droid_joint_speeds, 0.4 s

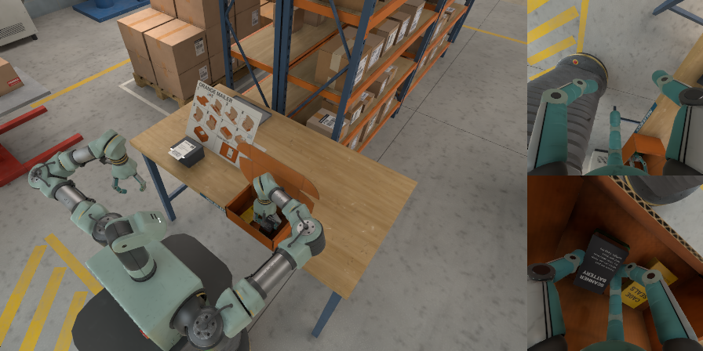R joints 98 12 -106 88 -109 91 131, 509 -13 838, 0 0 -100, -11 99 0, 31, tips 0 -54 147, 8 4 145, -7 5 145. L joints 99 99 -67 137 -126 146 33, 221 434 978, 0 0 -100, 64 77 0, 77, tips 0 66 146, 32 -18 146, -32 -19 146. Torso joints 267. Base. Camera -33 -445 1952, 50 41 -76, 65 -76 1

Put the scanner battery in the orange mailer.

[0.00, 0.00, 0.00, 0.00, 0.00, 0.00, 0.00, 0.70, 0.000, -0.055, 0.000, 0.013, 0.024, 0.008, -0.015, 0.025, 0.008, 0.00, 0.00, 0.00, 0.00, 0.00, 0.00, 0.00, 0.46, 0.000, 0.000, 0.000, 0.000, 0.000, 0.000, 0.000, 0.000, 0.000, 0.000, 0.000, 0.000, 0.000]
